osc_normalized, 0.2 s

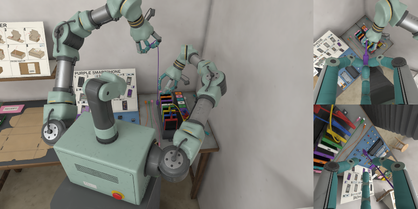R 542 -40 325, -33 38 -86, -52 69 50, 37, tips 0 -27 146, 23 13 146, -23 13 146. L 459 9 604, 47 -16 -87, 13 -96 25, 10, tips 0 14 133, 12 -8 132, -8 -5 129. Base. Camera -328 -270 1002, 72 22 -66, 31 -95 2

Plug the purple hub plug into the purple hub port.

[-0.015, 0.047, -0.035, 0.003, -0.011, 0.305, 0.49, 0.000, -0.009, 0.003, 0.004, 0.003, 0.001, -0.004, -0.004, 0.001, 0.000, 0.000, 0.000, 0.000, 0.000, 0.000, 1.00, 0.000, 0.000, 0.000, 0.000, 0.000, 0.000, 0.000, 0.000, 0.000, 0.000, 0.000, 0.000]
